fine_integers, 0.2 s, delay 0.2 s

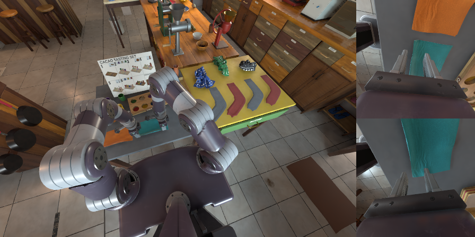R 400 -27 58, 1 1 -100, 100 0 1, 43. L 399 160 57, 0 0 -100, 100 -1 0, 42. Base. Camera 6 -19 845, 47 -15 -87, -30 -96 0
40049,-2711,5761,22189,22232,140,4324,39940,16017,5715,22267,22152,62,4227,0,0,0

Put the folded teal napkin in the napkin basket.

39949,-2858,5493,22187,22235,135,4024,39875,15888,5429,22266,22155,59,3927,-21,-1,0
